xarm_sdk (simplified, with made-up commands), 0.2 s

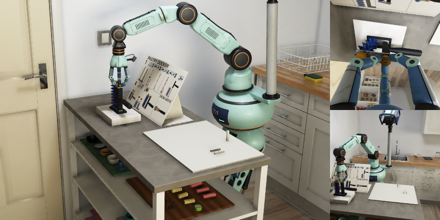R 595 -159 1051, 0 0 -100, 40 91 0, 18, tips 0 -17 146, 17 9 146, -14 7 146. Base. Camera 1498 1943 1717, -46 -82 -33, -88 48 1
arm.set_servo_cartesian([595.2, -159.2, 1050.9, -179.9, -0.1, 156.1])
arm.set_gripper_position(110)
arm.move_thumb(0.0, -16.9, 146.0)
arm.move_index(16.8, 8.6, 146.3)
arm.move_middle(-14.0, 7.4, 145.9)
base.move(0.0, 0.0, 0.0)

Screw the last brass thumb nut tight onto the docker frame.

arm.set_servo_cartesian([595.6, -158.6, 1051.8, -179.9, -0.1, 132.1])
arm.set_gripper_position(20)
arm.move_thumb(0.0, -1.8, 138.6)
arm.move_index(-4.5, -2.2, 134.0)
arm.move_middle(5.7, -3.2, 134.1)
